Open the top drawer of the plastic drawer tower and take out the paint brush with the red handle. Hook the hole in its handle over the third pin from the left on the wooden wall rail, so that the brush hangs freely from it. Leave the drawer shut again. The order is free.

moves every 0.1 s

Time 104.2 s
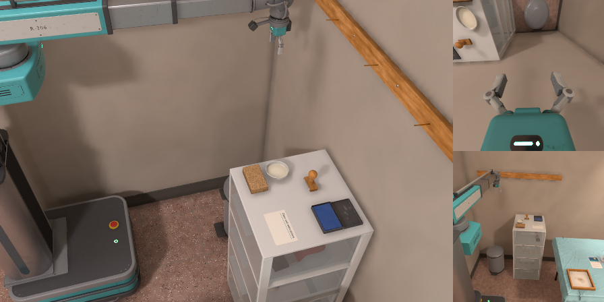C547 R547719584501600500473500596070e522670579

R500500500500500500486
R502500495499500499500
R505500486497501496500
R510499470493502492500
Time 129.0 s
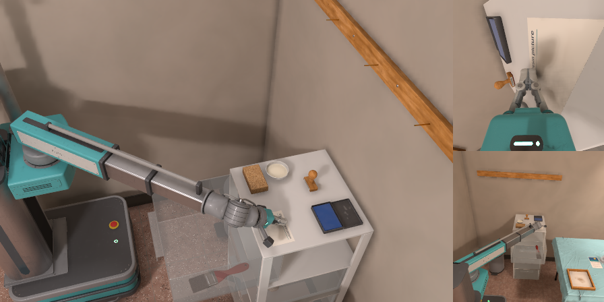C547 R550806460581554522447584486000e488779459

R480502494
R479502493
R478502493499500501500
R479502494
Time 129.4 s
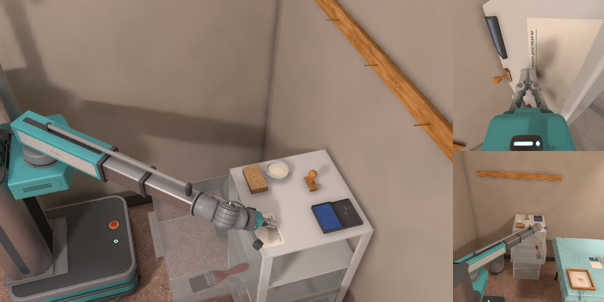C547 R543806457581554522448584486000e480779458

R479502494
R480502494
R484502495
R489502496
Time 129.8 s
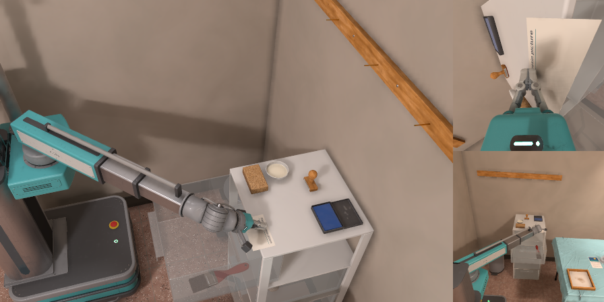C547 R534806455581554522447584485000e472779456

R494502497
hold
hold
R499499499500500499500
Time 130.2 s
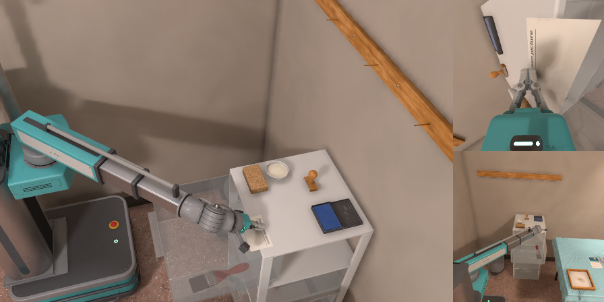C547 R532806455581554522447584485000e471779456

R499494500501500496500
R501484503502500490500
R504475505503501484500
R512467509503505479500
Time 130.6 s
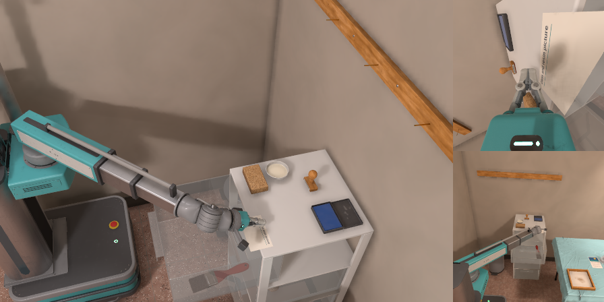C547 R533800456588542523460591488000e468779457

R520461511503509476500
R522459510503513476500
R519462506503517478500
R515473503503521484500
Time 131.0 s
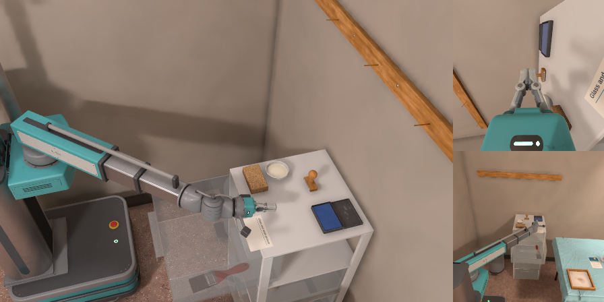C547 R542783460599508507492600496000e470779468

R511484501503525491500
R505492501501526495500
R499497501500525499500
R494500502500526500500
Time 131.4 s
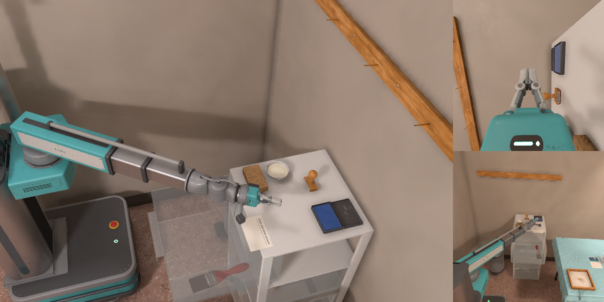C547 R544779460597500474500600499000e474779484

R489500504500528500500
R482500507501529500500
R476502509503529500500
R471506513505528501500
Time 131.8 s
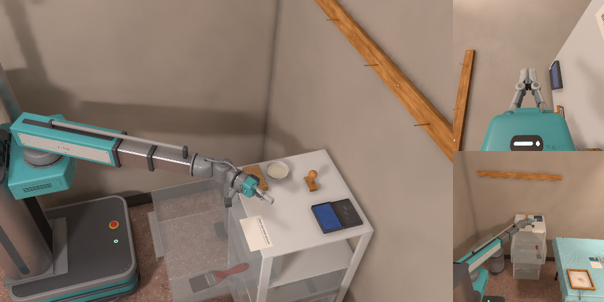C547 R537780463574501433500600501000e476779501

R467511517506528503500
R463514521507528504500
R461516524508527505500
R466514522507522505500
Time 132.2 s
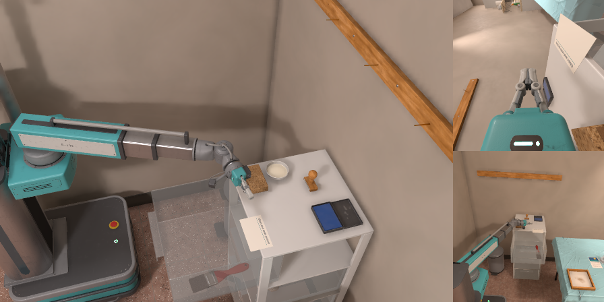C547 R521785472541512409497599512000e476779519

R475510517505515505500
R486506510503508503500
hold
R500501500501501500500
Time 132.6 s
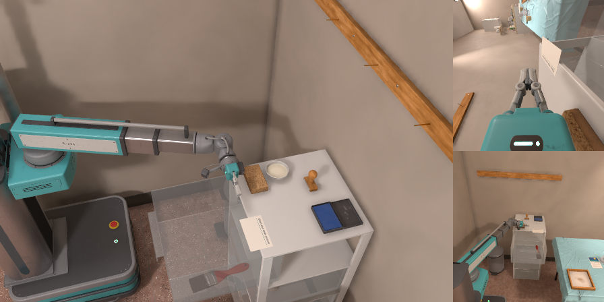C547 R514788477527518405495598517000e476779525

hold
hold
R500503499e500503500
R500510500e500511500
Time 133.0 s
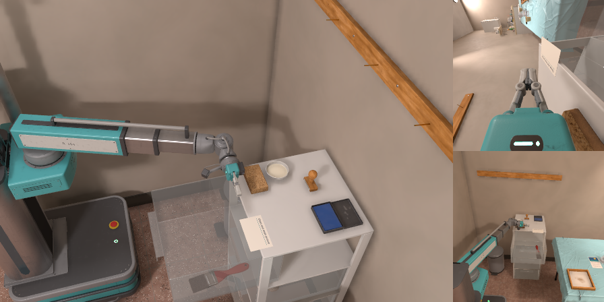C547 R514789477526519405495598518000e476780525

R500518500e500517500
R500524500e500521500
R500526500e500522499
R500524500499500500500e500522500
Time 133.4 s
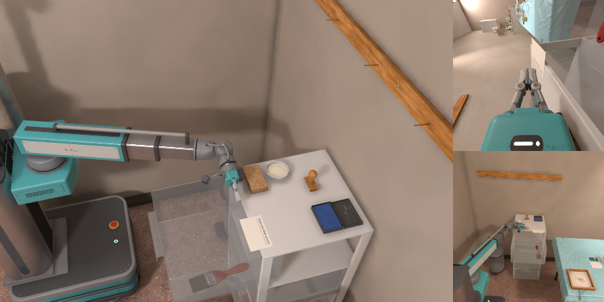C547 R514797477526519405495598519000e476789525

R500517500e500520500
R500509500e500511500
hold
hold
